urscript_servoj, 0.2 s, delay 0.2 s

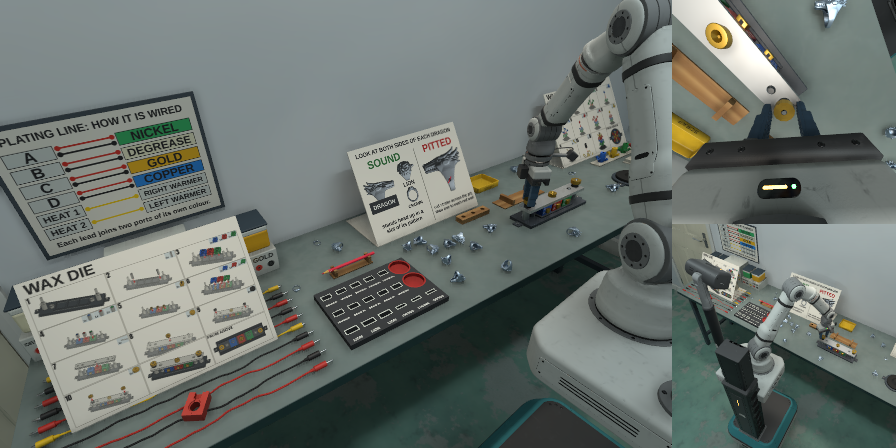R joints 34 27 115 0 37 98, 454 -262 82, 0 0 -100, -75 66 -1, 35. Torso joints 466. Base. Camera -67 761 670, 72 -44 -53, -57 -82 -9
servoj([0.5870, 0.4730, 2.0104, -0.0006, 0.6520, 1.7018])
rq_move(174)
set_torso([0.466])
set_base([0.000, 0.000, 0.0000])

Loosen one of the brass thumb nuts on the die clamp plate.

servoj([0.5869, 0.4732, 2.0099, -0.0021, 0.6529, 1.8340])
rq_move(213)
set_base([0.000, 0.000, 0.0001])
